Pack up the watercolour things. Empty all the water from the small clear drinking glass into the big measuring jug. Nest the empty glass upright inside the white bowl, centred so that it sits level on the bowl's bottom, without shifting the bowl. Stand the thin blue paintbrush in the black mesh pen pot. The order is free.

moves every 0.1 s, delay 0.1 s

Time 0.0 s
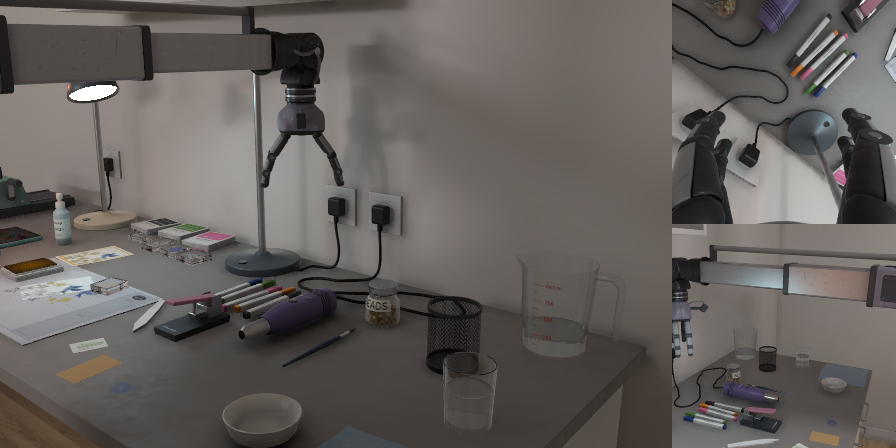C514 R482563590500600500400500493126t518426647i518574647m482574647r482426647e466501571

hold
R502500498500502500500t500506500i500494500m500494500r500506500
R504500494501506499500t500512500i500489500m500489500r500511500
R510500486503514498500t500511500i500489500m500489500r500511500
R515500478504522497500t500509499i500490499m500490499r500510499
R520499470505529497500t500500501i500495501m500495501r500505501
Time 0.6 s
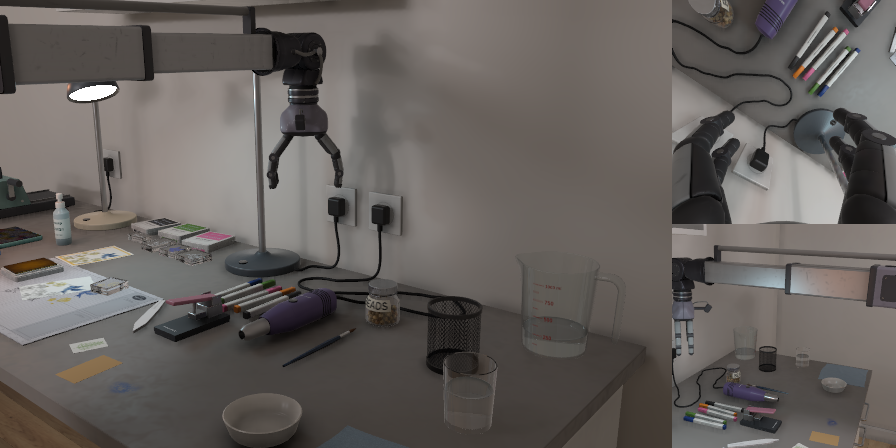C514 R485563586502600502400502506109t518438647i518562647m482562647r482438647e467501568

R523499465506533497500t500511502i500479502m500479502r500521502
R523499463508536497500t500498500i500499500m500499500r500501500
R522498462508536497500t500501499
R521497462508536498500t500501499i500500499m500500499r500500499
R521497461509536498500t500501499i500504499m500504499r500496499
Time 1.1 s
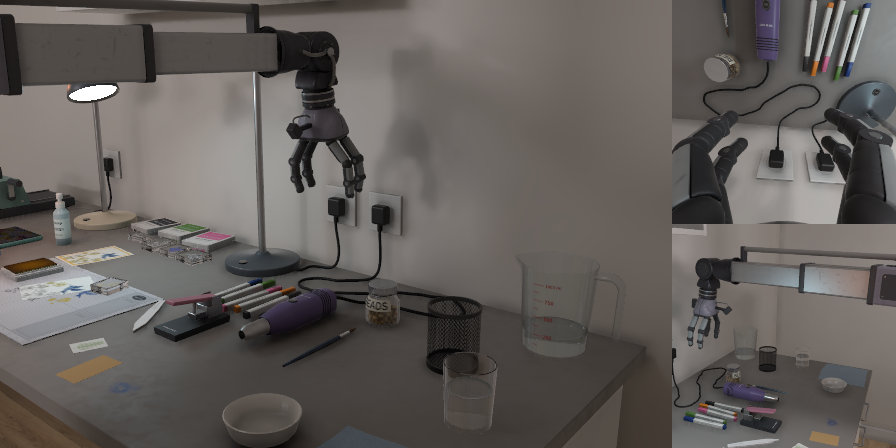C514 R497562568511599511422502563098t518441647i518555647m482555647r482445647e472501547

R520497462510536498500
R519497461510536499500
R518496462510535499500
R517496462511535499500
R515495461512535500500r500499500
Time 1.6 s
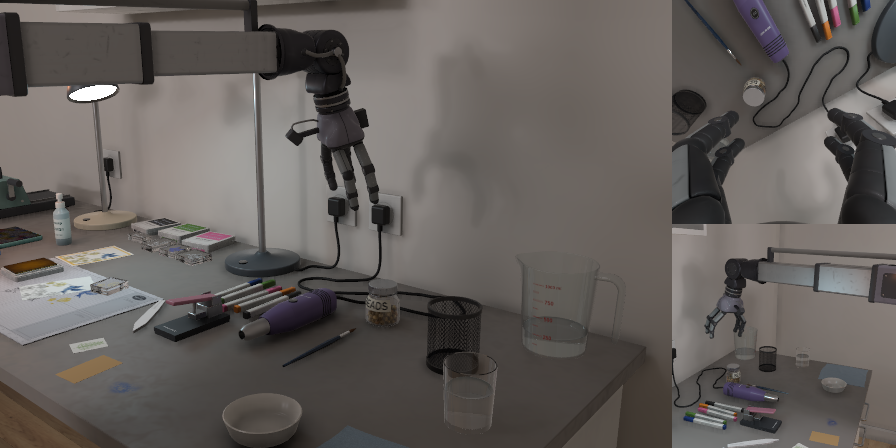C514 R507560549522596518475488596099t518442646i518557647m482557647r482443647e474501524

R514495460513535500500i500501500m500501500
R513494460513534500500
R513494460514534500500
R512493459515534501500
R510493460515534501500
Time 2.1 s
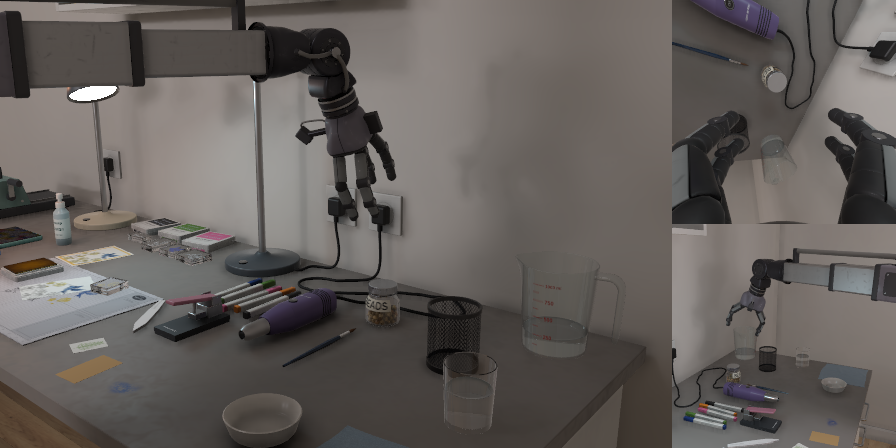C514 R515557528535591523534465587100t518442646i518558647m482558647r482442647e473501503

R509493459516534501500
R508492459517533501500
R507492460518533501500
R506491459518533501500
R505491459519532501500
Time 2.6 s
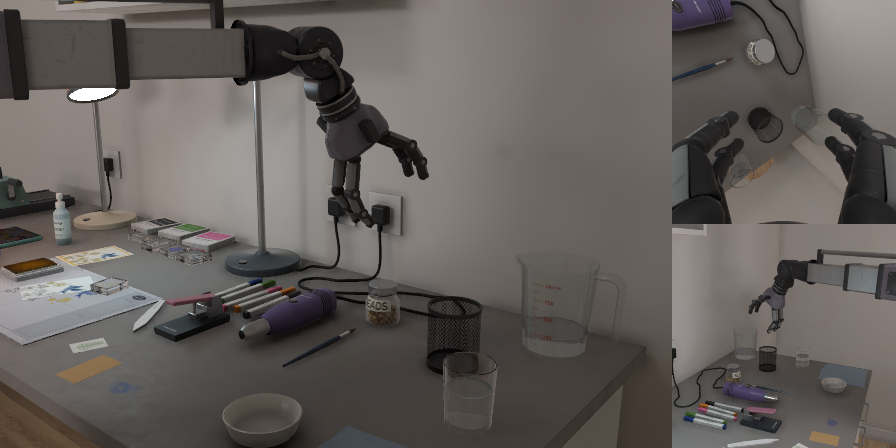C514 R520553507547585525575447539100t518442646i518558647m482558647r482442647e469501483

R504491459520532501500
R503491460520531501500
R501490461520530501500
R500490460522530500500
R499489460522529500500
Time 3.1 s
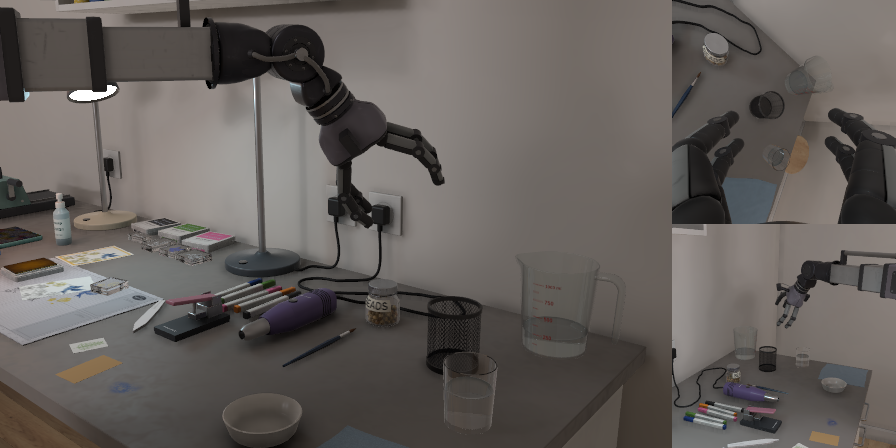C514 R522548486560576525580446474100t518442646i518558647m482558647r482442647e462501464

R498489459523529500500
R497488460524529500500
R496489461524528500500
R494488460526528500500
R493488463525525499500
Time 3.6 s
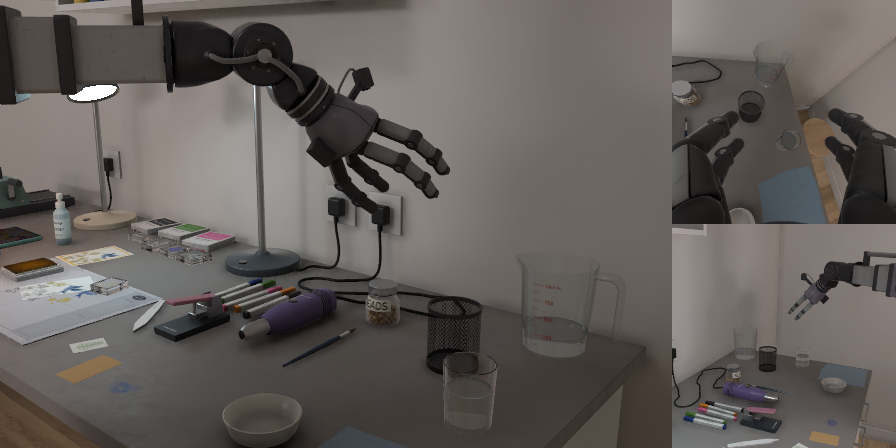C514 R521542465571567522552470420100t518442646i518558647m482558647r482442647e453501447

R493489467522522499500
R495491475517517499500
R496494483512512499500
R498497491507507500500
R499499496
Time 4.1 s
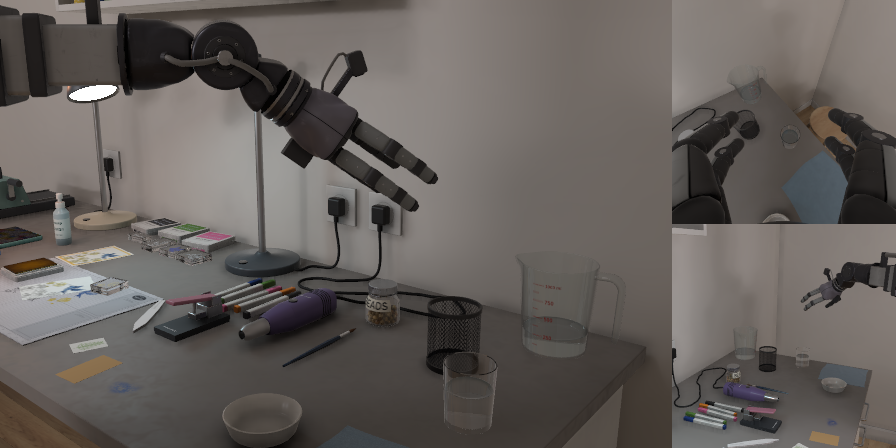C514 R518538452578559519525498403100t518442646i518558647m482558647r482442647e445501436

hold
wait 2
R500501500
R500504500e500505500
R500509500e500510500
R500515500e500515500
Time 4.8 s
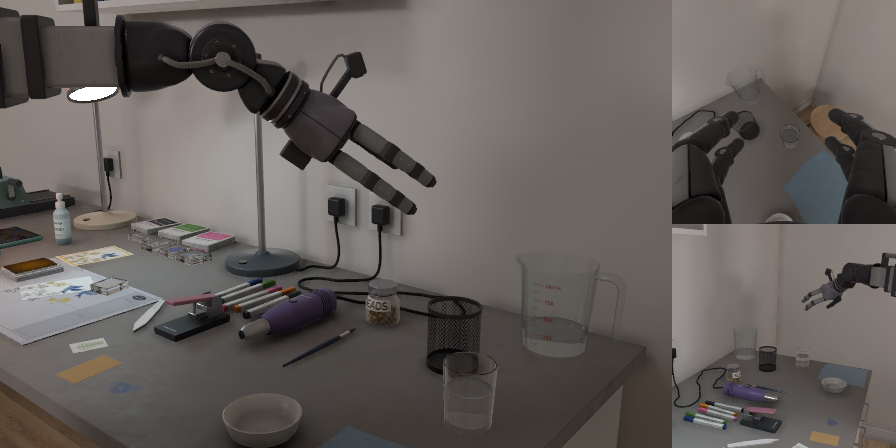C514 R518539451579559518522500403100t518442646i518558647m482558647r482442647e445502435

R500519500e500519500
R500523500e501521500
R500527500e502523501
R500529500e503523501
R500529500500500499500e502523501
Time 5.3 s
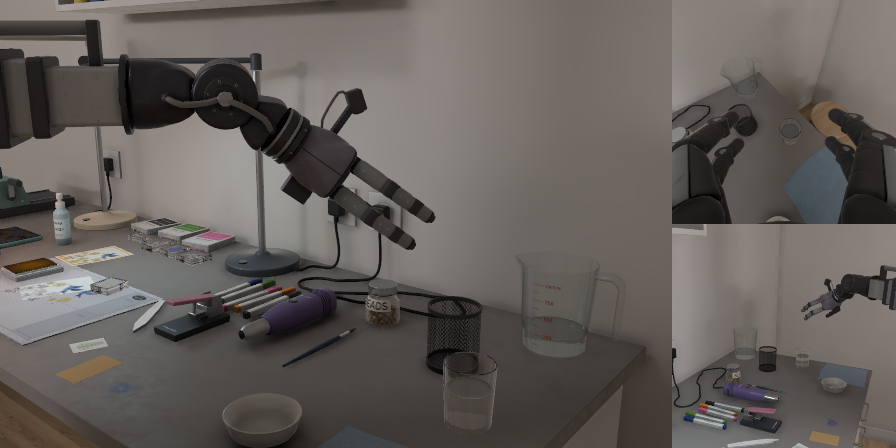C514 R518550451578560518522500403100t518442646i518558647m482558647r482442647e445512435

R500526500e501523500
R500526500e501523500
R500526500e501523500
R500527500e501524500
R500526500e500523500
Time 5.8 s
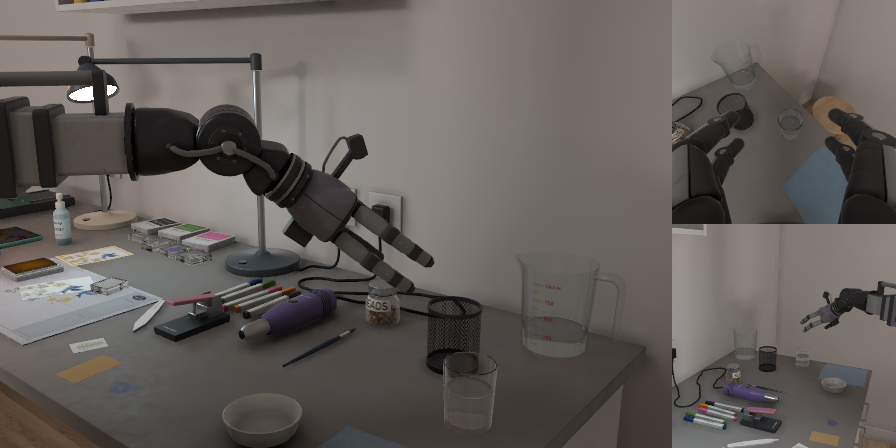C514 R518562451578560518523500403100t518442646i518558647m482558647r482442647e445524436

R500527500e500523500
R500526500e501523500
R500526500e500523500
R500526500e500523500
R500527500e501523500
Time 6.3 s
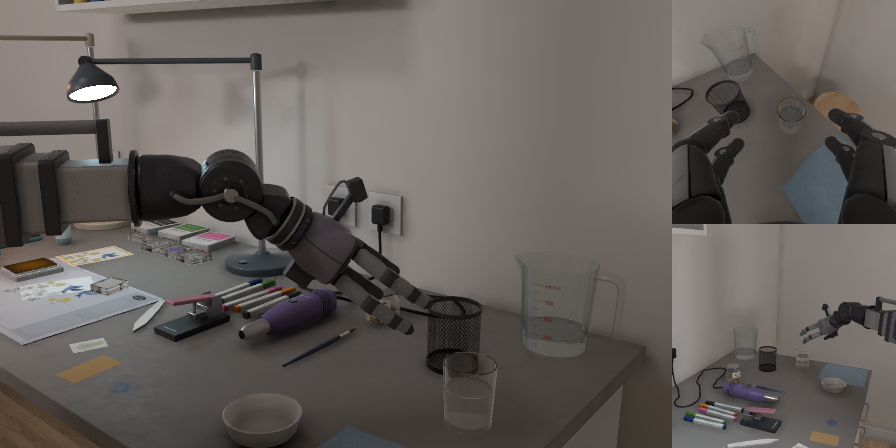C514 R518575451578560518523500403100t518442646i518558647m482558647r482442647e445537436

R500527500e501523500
R500527500e501523500
R500526500e501523500
R500526500e500523500
R500526500e500523500
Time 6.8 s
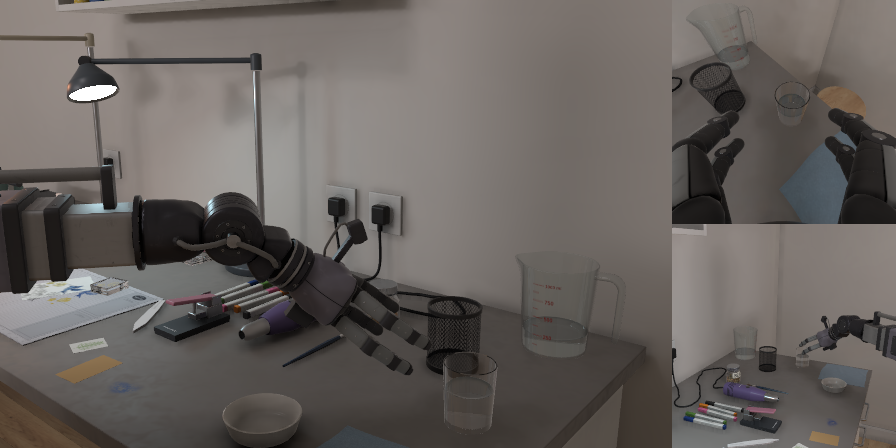C514 R518588451578560518523500403100t518442646i518558647m482558647r482442647e445549436

R500527500e500523500
R500526500e500523500
R500525500e500523500
R500521500e498523500
R500515500e498518500
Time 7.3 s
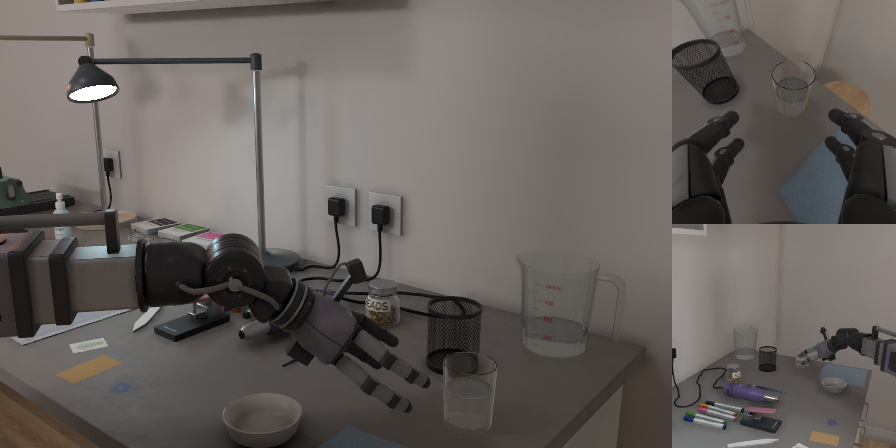C514 R518599451578560518522500403100t518442646i518558647m482558647r482442647e445562436

R500509500e499510500
hold
hold
hold
R504500499t500506500i500496500m500496500r500504500
R509500498
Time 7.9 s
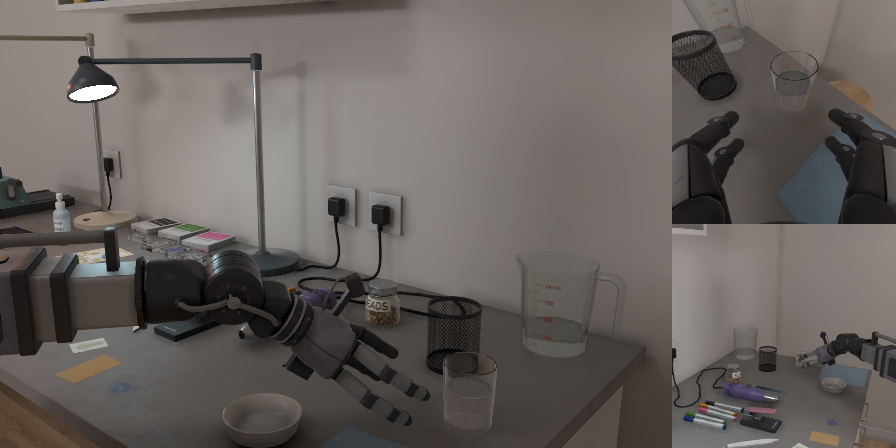C514 R518603451579559518522500403100t518442646i518558647m482558647r482442647e445567435

R518499496500500499500i500496500m500496500r500504500
R525498496t500501500i500496500m500496500r500504500
R531499499500500499500t500511500i500481500m500481500r500519500
R533499503t500501500i500498500m500498500r500502500
R531499505t500509500i500485499m500485499r500515499
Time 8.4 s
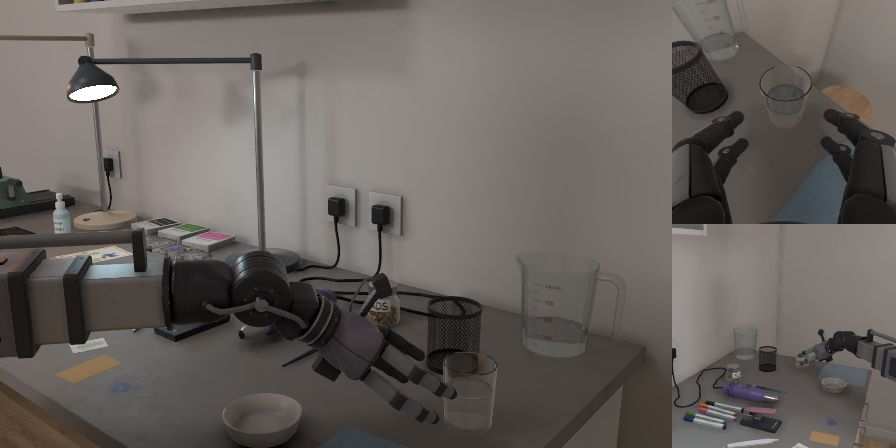C514 R528602450579558518523500403084t518450647i518550647m482550647r482450647e454567435

R526500505t500494500i500508500m500508500r500492500
R519500504
R513500503t500494500i500510500m500510500r500490500
hold
hold
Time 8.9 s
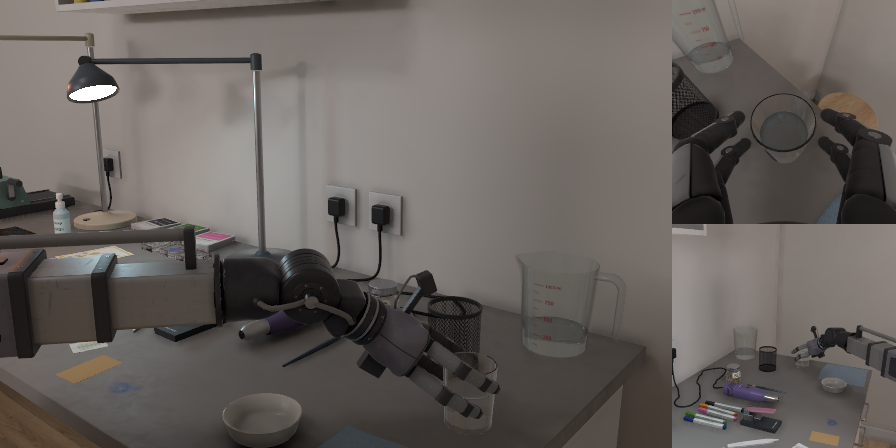C514 R540602452579558518523500403084t518449647i518549647m482549647r482451647e467567437

R500500500
hold
Rt500505500i500498500m500498500r500502500
Rt500511500i500492500m500492500r500508500
Rt500513500i500489500m500489500r500511500
Ri500489500m500489500r500511500
Ri500488500m500488500r500512500
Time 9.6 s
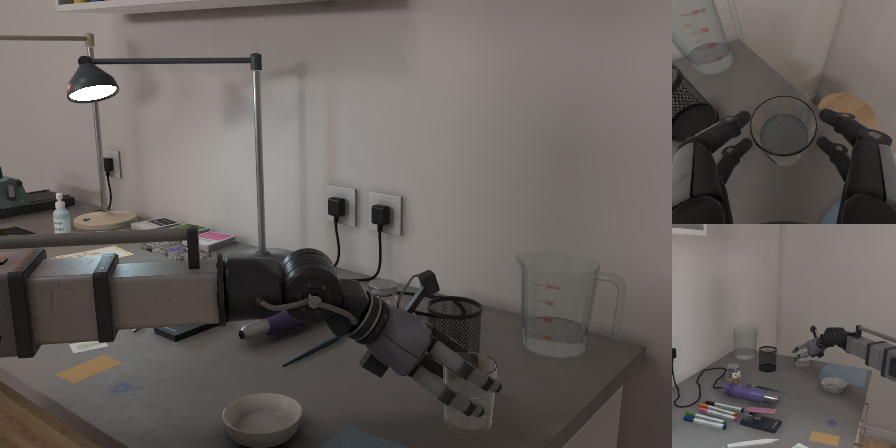C514 R541602452580558518523500403076t518456647i518548647m482548647r482453647e467567437

Rt500495500i500495500m500495500r500504500
Rt500502499i500489498m500489498r500511498
Rt500513497i500475494m500477494r500524494
Rt500524495i500463488m500464488r500537488
Rt500523495i500464488r500538487
